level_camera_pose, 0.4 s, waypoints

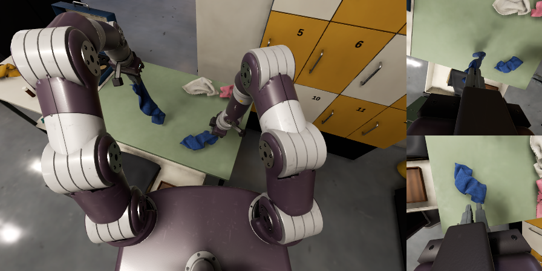R 49 724 441, -27 93 27, 27 -19 94, 11. L -262 514 546, -2 96 27, 96 8 -25, 3. Base. Head 0 60. Camera 1029, 0 87 50, 100 0 0
R512681360473593527527481594011 L435628386498596527596508475003 B500500500 E500500

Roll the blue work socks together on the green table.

R512681360473593526527481594011
